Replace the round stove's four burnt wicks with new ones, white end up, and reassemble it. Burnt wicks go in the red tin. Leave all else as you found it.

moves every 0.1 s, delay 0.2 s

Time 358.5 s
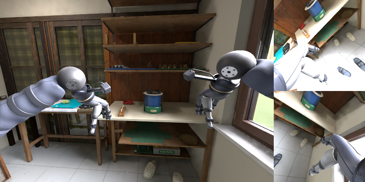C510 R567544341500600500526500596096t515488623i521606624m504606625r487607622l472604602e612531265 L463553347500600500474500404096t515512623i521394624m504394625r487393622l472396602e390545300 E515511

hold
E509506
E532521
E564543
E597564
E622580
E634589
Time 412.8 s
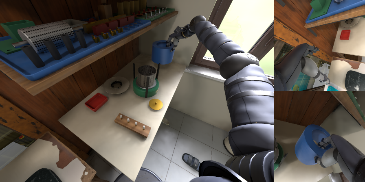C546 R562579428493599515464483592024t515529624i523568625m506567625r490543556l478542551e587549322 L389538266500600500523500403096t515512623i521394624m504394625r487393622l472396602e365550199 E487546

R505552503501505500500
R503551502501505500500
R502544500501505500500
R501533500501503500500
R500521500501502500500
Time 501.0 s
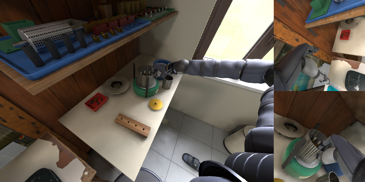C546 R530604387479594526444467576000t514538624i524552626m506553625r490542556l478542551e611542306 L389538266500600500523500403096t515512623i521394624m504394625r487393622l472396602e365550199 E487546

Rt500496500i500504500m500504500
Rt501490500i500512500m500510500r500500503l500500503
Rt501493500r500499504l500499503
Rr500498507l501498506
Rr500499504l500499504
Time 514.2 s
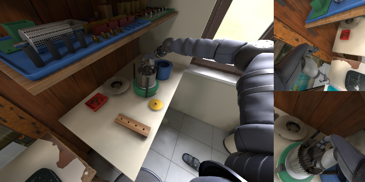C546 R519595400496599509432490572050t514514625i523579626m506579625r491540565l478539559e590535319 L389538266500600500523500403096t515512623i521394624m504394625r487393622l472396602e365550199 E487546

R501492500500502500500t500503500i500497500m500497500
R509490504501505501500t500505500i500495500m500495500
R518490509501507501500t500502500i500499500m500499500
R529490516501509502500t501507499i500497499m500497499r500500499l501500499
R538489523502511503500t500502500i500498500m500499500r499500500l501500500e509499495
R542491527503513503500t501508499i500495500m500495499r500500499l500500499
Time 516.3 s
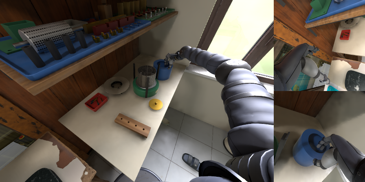C546 R565610431496598517477483596039t515520624i523574625m506574625r490540566l479539560e586551323 L389538266500600500523500403096t515512623i521394624m504394625r487393622l472396602e365550199 E487546

R500520500t500511500i500489500m500489500
R500518500t500504500i500499500m500499500
R500510500t500501500i500501500m500501500
Rt500504499i500499499m500499499
Rt501510498i500494499m500494499r500500497l500500498
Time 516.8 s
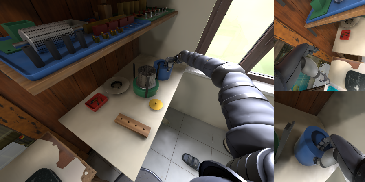C546 R565617431496598517477483596029t515525625i523569626m506569625r490540566l479539560e585556323 L389538266500600500523500403096t515512623i521394624m504394625r487393622l472396602e365550199 E487546

R500500500t501514497i499492499m500492498l501500497
Rt501512497r500500497
Rt501512497i499493499m500495499r500500497l501501497
Ri500492498r500500497
Rm500495499r500500497l500500498
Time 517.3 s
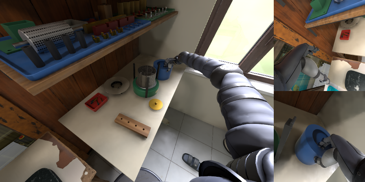C546 R565618431496599517477483596024t515529624i523568625m506566624r490540562l479539556e585557323 L389538266500600500523500403096t515512623i521394624m504394625r487393622l472396602e365550199 E487546

Rt501512497r500500497l500500498
hold
R500498500r500501497l500501498
hold
hold
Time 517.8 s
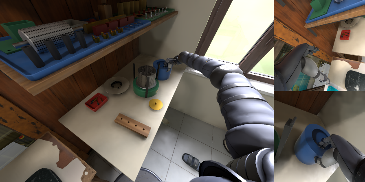C546 R565618431496599517477483596023t515529624i524567625m507566625r491540558l479540553e584557323 L389538266500600500523500403096t515512623i521394624m504394625r487393622l472396602e365550199 E487546

R500489500r499501499l500501499
R500478500500499501500
R501465500501498501500e505480498 Le501500500
R502454499501496500500r500501499l500501499
R502446499501495500500
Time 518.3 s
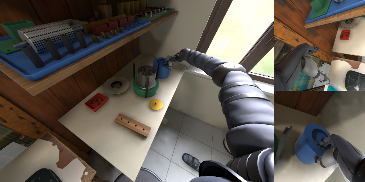C546 R565610431495599516475483595023t514529624i524567625m507566625r490542557l478541552e586552323 L389538266500600500523500403096t515512623i521394624m504394625r487393622l472396602e365550199 E487546

R501444498500494500500
R500444497500493500500
R499445495501492500500
R496446491501490500500t503512497m499495498r500501500
R492447486500488501500e498477496
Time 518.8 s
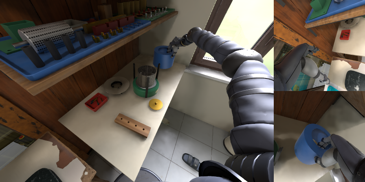C546 R565580429494599516464483592023t514529624i524567625m507565625r490542556l478542551e587540322 L389538266500600500523500403096t515512623i521394624m504394625r487393622l472396602e365550199 E487546

R485453479500486501500
R480460473500485500500
R474470467500483500500
R470480463501482501500
R468492460500483501500e524496484
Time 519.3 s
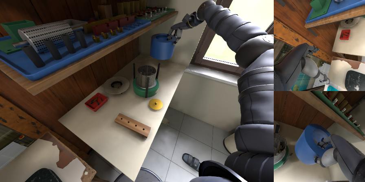C546 R556556417490599514440483578022t515529624i524567625m506564625r490543556l478542551e591530317 L389538266500600500523500403096t515512623i521394624m504394625r487393622l472396602e365550199 E487546

R468502458500484501500e523499486
R469511459500485501500
R472517463500487501500
R480517473499489501500
R488514484499491501500
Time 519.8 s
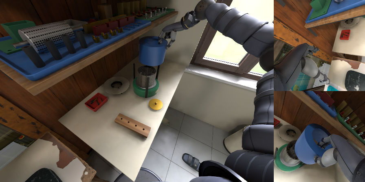C546 R538559395487599511420483557022t515529624i524567625m506564625r490543556l478542551e603531310 L389539266500600500523500403096t515512623i521394624m504394625r487393622l472396602e365550199 E487546

R494508493500495501500
hold
hold
hold
R500499499
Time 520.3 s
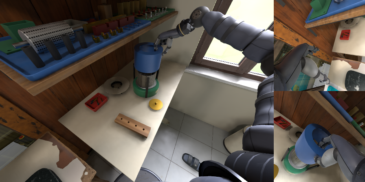C546 R535563391485599509415483550022t515529624i524567625m506564625r490543556l478542551e604533310 L389539266500600500523500403096t515512623i521394624m504394625r487393622l472396602e365550199 E487546

hold
R501503500
R501511501498500500500
R501520501
R501527501499500500500e501507502
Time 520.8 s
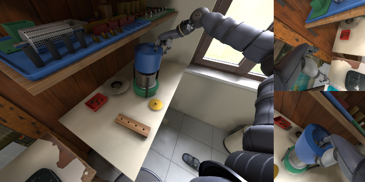C546 R535565391486599507415484551022t515529624i524567625m506564625r490543556l478542551e604534310 L389539266500600500523500403096t515512623i521394624m504394625r487393622l472396602e365550199 E487546

R501530500e503508500
R500530499e503512501
R500530499e504512499
R500530500
R500530500
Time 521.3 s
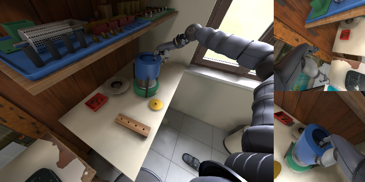C546 R536581391486599506415485551022t515529624i524567625m506564625r490543556l478542551e605539311 L389538266500600500523500403096t515512623i521394624m504394625r487393622l472396602e365550199 E487546

R500530499
R500526499
R500519499
R500512500
R500508500
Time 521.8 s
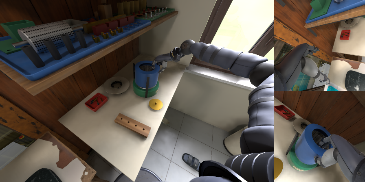C546 R535596391486599506415485551022t515529624i524567625m506564625r490543556l478542551e606545311 L389538266500600500523500403096t515512623i521394624m504394625r487393622l472396602e365550199 E487546

R500506499500500500500t501506499i499496499m500498499
R500503499t500499500i500499500m500499500
Rt500498500i500502500m500501500
Rt500497500i500503500m500503500
Rt500497500i500504500m500504500
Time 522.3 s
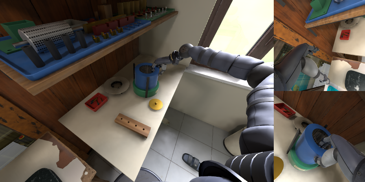C546 R535600391486599506415485551024t515528624i524568625m506565625r490543556l478542551e606547311 L389538266500600500523500403096t515512623i521394624m504394625r487393622l472396602e365550199 E487546

R501500500t500493500i500507500m500509500r500499502l500499501
Rt500493500i500505500r500500504l501497503
Rr500499505l500499504
R500499500r500497505l500499503
R499492500r500497504l500501504e499493500
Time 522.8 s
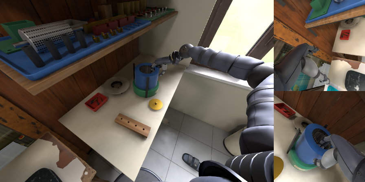C546 R536600391486599506415485551039t515520624i524575625m506574625r490543559l478540553e606547311 L389538266500600500523500403096t515512623i521394624m504394625r487393622l472396602e365550199 E487546

R499485500r500498503l501499504
R499484499r500500502l501499504
R501486497500500499500t500504500i500497500m500497500r500501503
R504487489i500496500m500496500
R508489478499500498500t500504500i500496500
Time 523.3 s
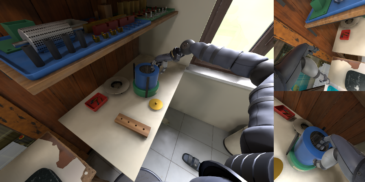C546 R535594391486599506415485551041t515519624i524575625m506575625r490540564l479539559e606544311 L389538266500600500523500403096t515512623i521394624m504394625r487393622l472396602e365550199 E487546

R510495467498500497500t500503500i500496500m500496500
R510501461498500497500t500501500i500500501m500500501e522495478
R507511460498500497500t500505499i500498500m500498500r500500498l500500499
R502520463498500496500t499500500i500499500m501500500r499500500l500500501
R497532467498500496500t500505499i500496499m500496499r500500499l500500499
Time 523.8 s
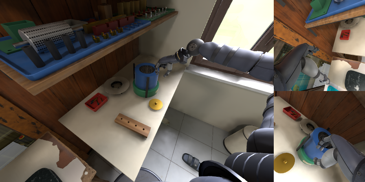C546 R540593373492600504415491551031t515524624i524571626m506570625r490540566l479539559e617542300 L389539266500600500523500403096t515512623i521394624m504394625r487393622l472396602e365551199 E487546

R493539473498500496500t500500501i500499500m500499500r500500501l500500501
R491546480498501497500t500503500i500498500m500498500r500500499l500500499e498505503
R490548487498501498500t500498501i500501501m500501501r500500501l500500501
R493549492499500498500
R495547496i500501500
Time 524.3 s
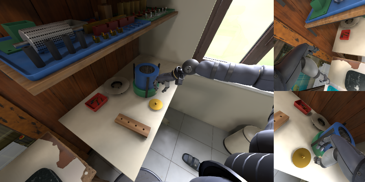C546 R537615359498600501415498552026t515527624i524568625m506568625r490540565l478539559e618546299 L389539266500600500523500403096t515512623i521394624m504394625r487393622l472396602e365550199 E487546

R498538498500500499500
R499526499
R500513500
R500503500500500500500
hold
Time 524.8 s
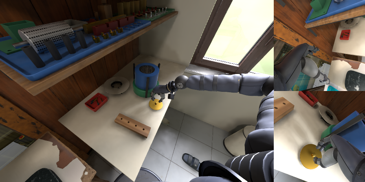C546 R535633358500600500415500552028t515525624i524569625m506568626r490540566l478539560e615551303 L389539266500600500523500403096t515512623i521394624m504394625r487393622l472396602e365550199 E487546

hold
R500508500e496499503
R500515500t500505500i500496500m500495500
R500517501i500495500m500494500
R501515501t500505500i500495500m500494500
R500509500t500505500i500495500m500494500
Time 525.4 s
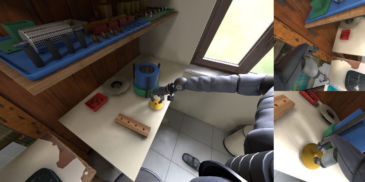C546 R535637358500600500415500552024t515528625i524567625m506566626r490540566l478539560e613552305 L389539266500600500523500403096t515512623i521394624m504394625r487393622l472396602e365550199 E487546

Rt500504500i500495500m500494500
Rt500505500i500495500m500494500
Rt500505500i500494500m500494500
Rt500500499i500494500m500499500
Rt500508497i499497498m500496497r500500499l501500499
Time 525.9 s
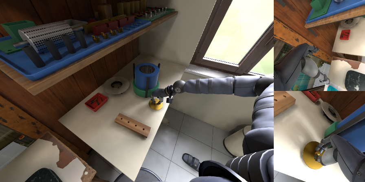C546 R535640358500600500415500552011t515533625i524560626m506558626r490540566l478539560e612553306 L389538266500600500523500403096t515512623i521394624m504394625r487393622l472396602e365550199 E487546

Rt501516494i498495497m499493496r500500497l501500497
Rt502520493i498494497m499492496
Rt502518494r500500497l501500497
Ri498491497r500500497l501500497
R500495500t502517494i498490496r500500497
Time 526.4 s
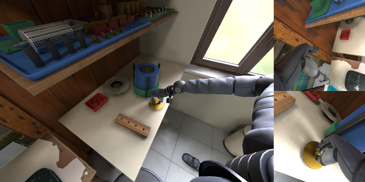C546 R535640358500600500415500552007t515535624i524559625m506555625r490540564l479539557e612553306 L389538266500600500523500403096t515512623i521394624m504394625r487393622l472396602e365550199 E487546

R501487500500499500500r500500497l500500498
R504475502t502517494r500500497l500500498
R510462504500498500500t502518493l500500498
R514452506500497500500i498489496r500501497l500501498
R516450507500497500500e512486485
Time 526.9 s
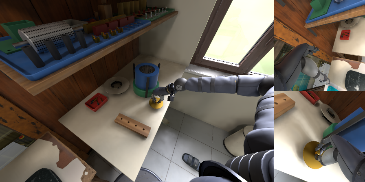C546 R537632359500600500414500551006t515536624i524559625m505555625r490540559l479539554e616550302 L389539266500600500523500403096t515512623i521394624m504394625r487393622l472396602e365550199 E487546

R514449509
R511448510499499500500
R504448512r499501499l500501499
R495449514
R487453518e485480514
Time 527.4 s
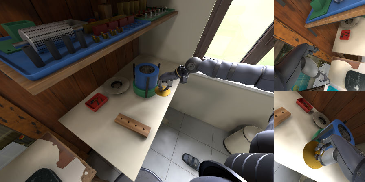C546 R544604363500600500412500548006t515536624i524559625m505555625r490541557l479540552e620544297 L389538266500600500523500403096t515512623i521394624m504394625r487393622l472396602e365550199 E487546

R480460523500501499500i497488496r500502499l500501500
R474469530
R471479537501501500500
R471488542
R471496544500502500500e455496530
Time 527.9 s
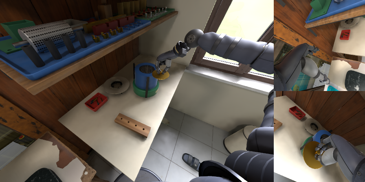C546 R534582377500600500413500549006t515536624i524559626m505555625r490543556l478542551e606535309 L389538266500600500523500403096t515512623i521394624m504394625r487393622l472396602e365550199 E487546

R474505540e457500525
R480512533501501500500
R487517523
R494519513
R498515506
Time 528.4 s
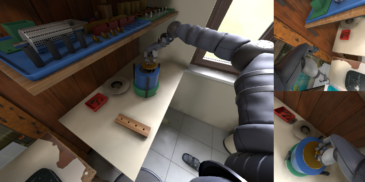C546 R521582396500600499414501550006t515536623i524559626m505555625r490543556l478542551e587536321 L389539266500600500524500403096t515512623i521394624m504394625r487393622l472396602e366550199 E487546

R500507502
hold
Rt501517494i497487495
hold
R500500500
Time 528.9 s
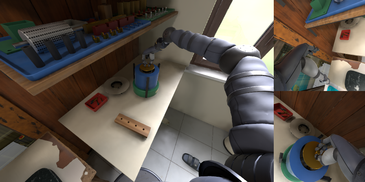C546 R519589400500600500414500551006t515536623i524559626m505555625r490543556l478542551e583539323 L389539266500600500524500403096t515512623i521394624m504394625r487393622l472396602e365550199 E487546

hold
R500501500
hold
hold
hold
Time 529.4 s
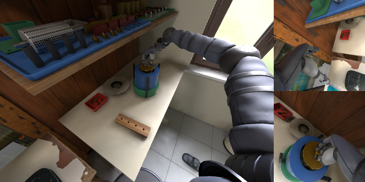C546 R519589400500600500414500551006t515536624i523559626m505554625r490543556l478542551e583540323 L389539266500600500523500403096t515512623i521394624m504394625r487393622l472396602e365550199 E487546

R501503499501500503500
R502507498502500506500
R503510498
R502509500
R499508500
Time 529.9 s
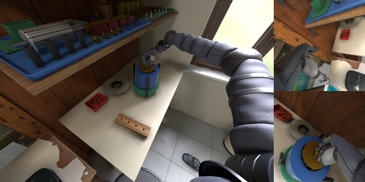C546 R520591400495600502414495551006t515536624i523559626m505554625r490543556l478542551e586541322 L389539266500600500523500403096t515512623i521394624m504394625r487393622l472396602e365550199 E487546

R499508500t500513496i499490496m500496498
R500505499t500504499i500496499m500499500
R501502500t500499500i500501500m500501500
Rt500498500i499503500m500502500
R500501500t500497500i499503500m500503500
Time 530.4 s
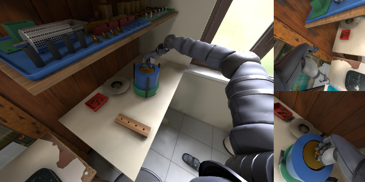C546 R520595400495600502414495551008t515535624i524560626m505555625r490543556l478542551e587544322 L389539266500600500523500403096t515512623i521394624m504394625r487393622l472396602e365550199 E487546

Rt500496500i499504500m500504500
Rt500489500i500508500m500512500r500498504l501498502
Rt500488501i500506500r500499503l500499503
Rt500488501i500503500m501507500r500498507l501498505
Rt500491500r500500504l500499503
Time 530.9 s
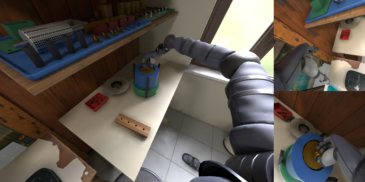C546 R520595400495600502414495551025t515528624i523568626m505566625r490542558l478540553e587544322 L389539266500600500523500403096t515512623i521394624m504394625r487393622l472396602e365550199 E487546

Rt500493500r500499502
Rr500500502l500500502
Rt500498501
Rt500499501r500500502
Rt500500501r500500502l500500502
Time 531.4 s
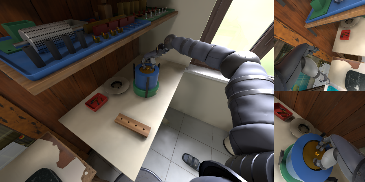C546 R520595400495600502414495551033t515520624i523569626m506568625r490541563l478539557e587544322 L389539266500600500523500403096t515512623i521394624m504394625r487393622l472396602e365550199 E487546

R500498500t500500501
R500491500t500501500l501500501e500493499
R499485499501502501500t500493500i500509500m500509500r500499501e502488498
R498484496500504500500t500486499i500517499m500518500
R494486489499507498500t500482500i500521500m500521500
R486489478499511497500
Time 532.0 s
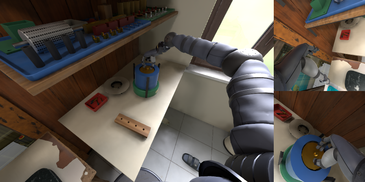C546 R519592399495600502415494552035t515520625i523570626m506570625r490541566l479539559e587541322 L389538266500600500523500403096t515512623i521394624m504394625r487393622l472396602e365550199 E487546

R479493468498514498500
R473499461497516498500
R469506461497517497500
R468515467497518497500e479474500
R468523475497518498500
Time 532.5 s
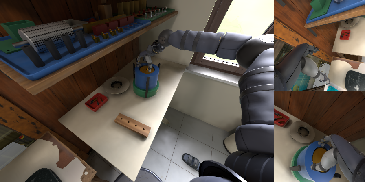C546 R511587386499600500428499569074t515502625i523591626m506591625r490540566l479540559e589529318 L389538266500600500523500403096t515512623i521394624m504394625r487393622l472396602e365550199 E487546

R469529483497518499500e468499511
R469534491497519499500e463511515
R468537498497519499500e456514515
R465537503498518499500e450516513
R462536508498517499500e446522511
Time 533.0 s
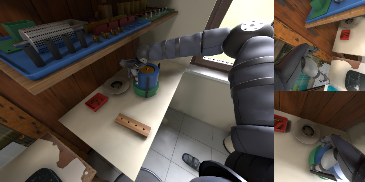C546 R492602373503600494458507591074t515502625i523591626m506591625r490540566l479540559e568526324 L389538266500600500524500403096t515512623i521394624m504394625r487393622l472396602e365550199 E487546

R459532512499517500500e447530508
R458528516500517500500e450543505
R458525518500516500500e449547499
R460523519500515500500e445543491
R466518516501514500500e447536485
